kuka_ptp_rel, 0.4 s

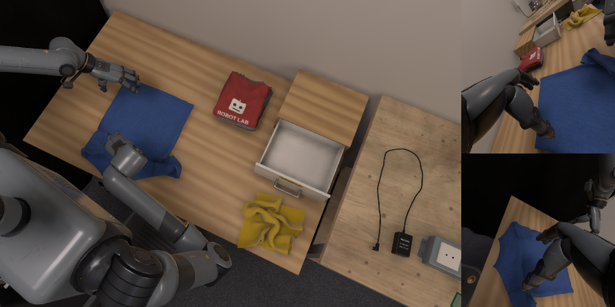R joints 18 26 -73 130 19 -70 9, 269 119 183, 0 3 -100, 20 98 3, 92, tips 16 -8 123, 28 98 126, 6 102 125, -18 102 121. L joints 26 95 -57 123 99 -24 -30, 453 295 179, 1 -3 -100, -60 80 -2, 96, tips 17 11 122, 29 -104 124, 6 -105 125, -18 -105 121. Torso joints 763. Base. Camera 221 -353 1196, 25 18 -95, 58 -81 0

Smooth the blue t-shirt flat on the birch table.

R: PTP_REL {A1 5.85, A2 -6.37, A3 -2.65, A4 -4.05, A5 6.83, A6 -1.02, A7 -5.00}
R: GRIP(92.2)
L: PTP_REL {A1 5.91, A2 -11.01, A3 3.38, A4 -11.37, A5 6.95, A6 -13.48, A7 -12.33}
